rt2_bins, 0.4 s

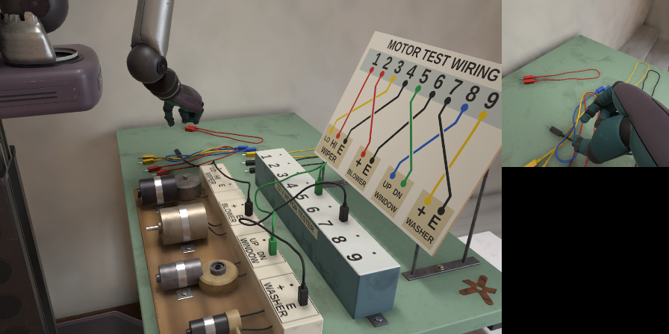R 324 105 123, -13 47 -87, 96 27 0, 10, tips 15 29 124, 15 65 125, 6 43 74, -10 40 66, -21 39 60. Base. Camera 148 -930 489, 30 85 -43, 94 -33 0

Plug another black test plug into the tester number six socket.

0 127 148 78 156 135 108 229 128 128 128 128 128 128 128 128 128 128 128 128 128 128 128 128 128 128
